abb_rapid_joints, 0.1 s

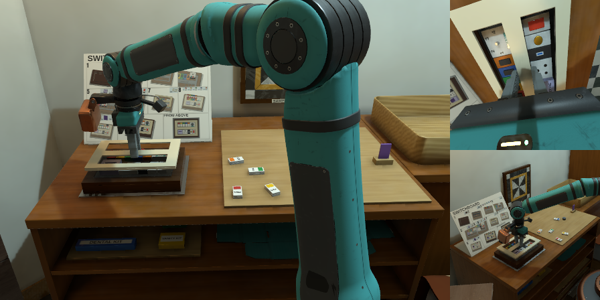R joints -50 7 102 0 71 -48, 482 497 862, 0 0 -100, -99 -15 0, 27. Camera -379 145 1318, 88 11 -46, 12 -99 -1
MoveAbsJ [-49.8,6.8,102.3,-0.3,70.6,-48.5], vmax, fine, tool0;
g_MoveTo 26.5;

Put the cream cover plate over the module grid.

MoveAbsJ [-49.9,7.0,102.6,-0.3,70.2,-48.6], vmax, fine, tool0;
g_MoveTo 0.0;
